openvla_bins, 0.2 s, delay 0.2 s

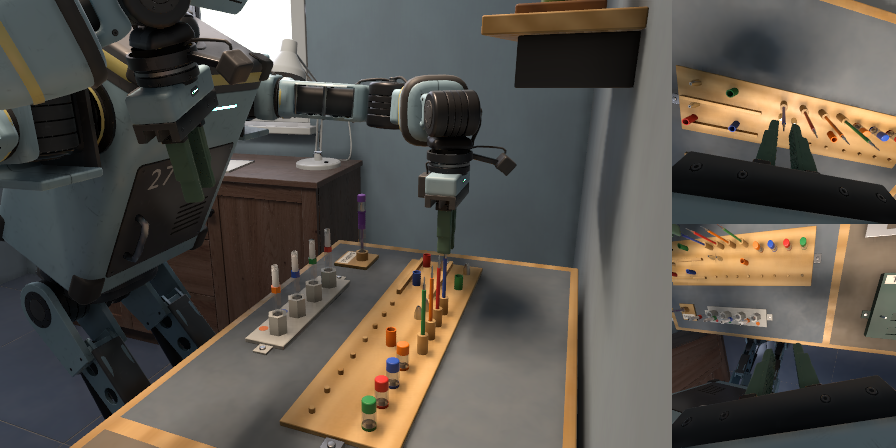R -157 -46 607, 12 86 50, -15 51 -84, 26. L 179 32 861, 2 96 29, -40 28 -87, 16. Base. Camera 414, -2 -95 -30

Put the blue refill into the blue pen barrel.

128 128 128 128 128 128 60 128 128 128 128 128 128 0 128 128 128
